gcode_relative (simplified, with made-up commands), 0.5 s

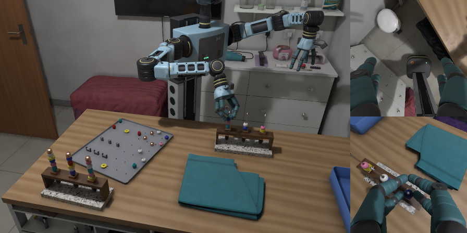R 543 -299 1016, 63 -19 -75, -28 -96 0, 0, tips 19 -8 130, 19 6 130, -19 16 131, -19 -16 131. L 562 185 1139, 0 0 -100, 0 -100 0, 112, tips 19 66 131, 19 -66 131, -19 -66 131, -19 66 131. Base. Camera 1225 -1138 1657, -67 53 -52, 62 78 0

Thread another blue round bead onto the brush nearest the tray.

T1 G91 G1 X-1.0 Y-0.1 Z0.1 A0.0 B0.0 C0.0 S29.4
T1 M100 (thumb) 0.0 -16.8 1.8
T1 M100 (index) 0.0 18.3 1.9
T1 M100 (middle) 0.0 12.6 0.8
T1 M100 (ring) 0.0 -10.5 1.0
